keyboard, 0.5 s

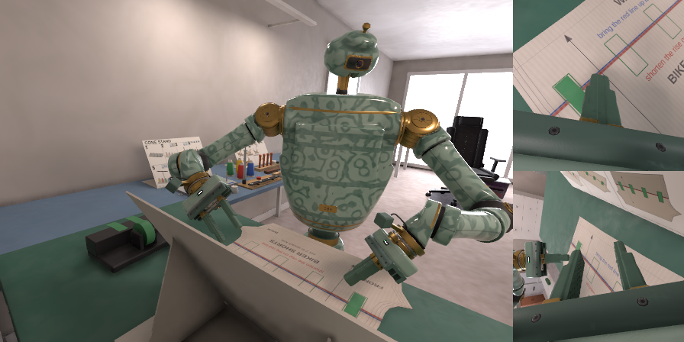R -50 269 503, 60 54 -59, -71 70 -8, 37. L 224 353 469, -70 71 5, 8 0 100, 0. Base. Camera 404, 1 25 97, 100 -5 0

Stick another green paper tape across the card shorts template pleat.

R> a80 r25 w18 e19 l7 z6 L> d4 r14 w32 e9
